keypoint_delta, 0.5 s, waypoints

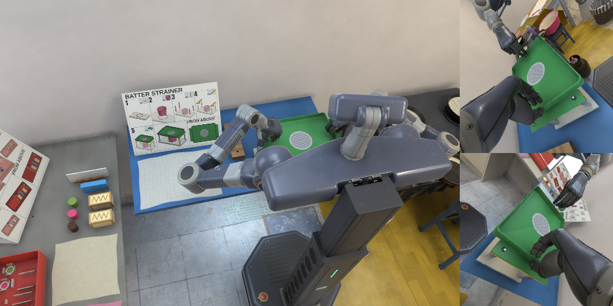R 481 1253 976, -4 99 17, -98 0 -21, 11, tips 15 34 124, 23 60 126, 6 60 125, -10 42 57, -22 41 51. L 194 1233 915, -4 98 17, -97 0 -23, 9, tips 15 -34 124, 21 -57 127, 4 -58 125, -12 -59 122, -27 -55 109. Base. Camera 1442, 2 83 56, 100 -2 0

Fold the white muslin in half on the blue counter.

R492464510519499506481499497t500490500i500509500m500510500r500498507l500499506 L508480514442502453545499533t500531500i500467498m500468500r500469500l499464499 B500500500
